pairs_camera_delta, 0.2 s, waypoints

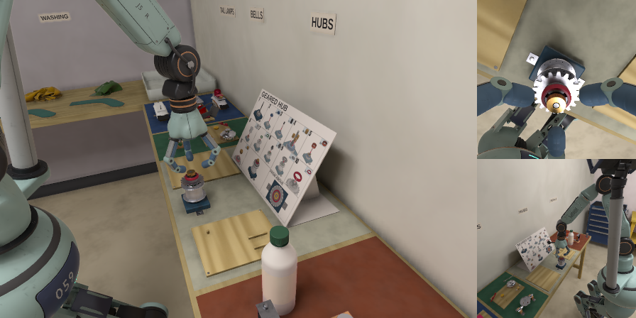R -113 17 765, 6 87 49, 32 45 -84, 46, tips 0 -31 133, 27 16 135, -27 15 135. Base. Camera 490, -6 -87 -48

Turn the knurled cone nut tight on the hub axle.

position x=+10 y=-42 z=-7 rotation rx=+0.0 ry=-0.1 rz=+0.0 grip=+13 thumb thumb_x=+0 thumb_y=-9 thumb_z=+9 index index_x=+8 index_y=+4 index_z=+6 middle middle_x=-8 middle_y=+5 middle_z=+6 | base forward=+0 left=+0 turn_left=+0.0
